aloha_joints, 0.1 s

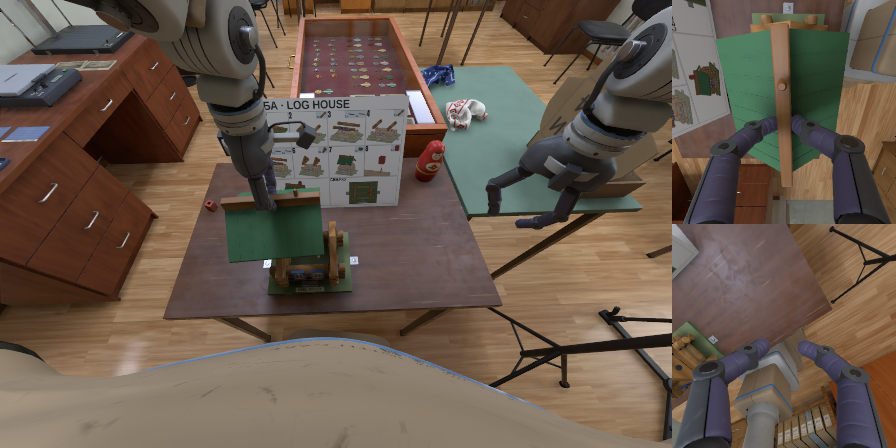R joints 133 38 -119 120 -73 28 -72, 341 -274 254, 0 0 -100, -50 -87 0, 28, tips 0 -23 146, 0 22 146. L joints 141 11 -126 115 -48 35 -159, 335 139 263, 0 0 -100, -98 -17 0, 8, tips 0 13 145, 0 -11 146. Torso joints 523. Base. Head 5 57. Camera 89 2 579, 54 5 -84, 9 -100 0
[2.465, 0.191, -2.197, 2.001, -0.835, 0.616, -2.772, 0.06, 0.000, 0.013, 0.145, 0.000, -0.011, 0.146, 2.329, 0.655, -2.074, 2.089, -1.270, 0.486, -1.256, 0.22, 0.000, -0.023, 0.146, 0.000, 0.022, 0.146, 0.523, 0.000, 0.000, 0.000, 0.087, 0.995]

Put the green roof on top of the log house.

[2.465, 0.198, -2.201, 2.004, -0.835, 0.614, -2.777, 0.00, 0.000, -0.005, 0.137, 0.000, 0.014, 0.132, 2.327, 0.646, -2.072, 2.085, -1.270, 0.488, -1.253, 0.22, 0.000, -0.023, 0.146, 0.000, 0.022, 0.146, 0.523, 0.000, -0.007, -0.045, 0.087, 0.995]
